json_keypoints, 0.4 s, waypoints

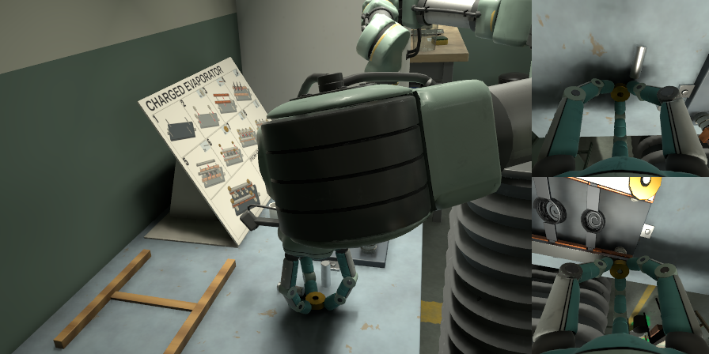R 342 -146 927, 0 0 -100, -29 -96 0, 22, tips 0 -20 146, 16 9 145, -16 9 146. L 400 208 866, 0 0 -100, 47 -88 0, 23, tips 0 19 146, 17 -9 146, -17 -10 146. Base. Camera 272 738 1289, 31 -87 -39, -95 -30 -8
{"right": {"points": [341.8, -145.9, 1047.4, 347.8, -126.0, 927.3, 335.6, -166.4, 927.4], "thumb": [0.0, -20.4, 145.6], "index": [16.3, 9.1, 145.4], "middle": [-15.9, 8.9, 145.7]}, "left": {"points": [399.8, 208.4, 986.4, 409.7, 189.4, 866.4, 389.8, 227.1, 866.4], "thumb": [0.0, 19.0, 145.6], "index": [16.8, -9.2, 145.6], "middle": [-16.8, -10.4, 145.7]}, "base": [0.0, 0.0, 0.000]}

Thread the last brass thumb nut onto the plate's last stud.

{"right": {"points": [341.7, -146.4, 1047.2, 345.6, -133.2, 927.1, 337.5, -160.4, 927.2], "thumb": [0.0, -3.4, 137.5], "index": [-4.7, -3.6, 132.4], "middle": [6.9, -3.1, 131.8]}, "left": {"points": [400.4, 205.5, 1059.5, 407.2, 193.1, 939.5, 393.8, 217.9, 939.5], "thumb": [0.0, 5.5, 139.0], "index": [-1.8, 0.8, 135.1], "middle": [0.7, 1.1, 135.2]}, "base": [0.7, 0.3, 0.000]}
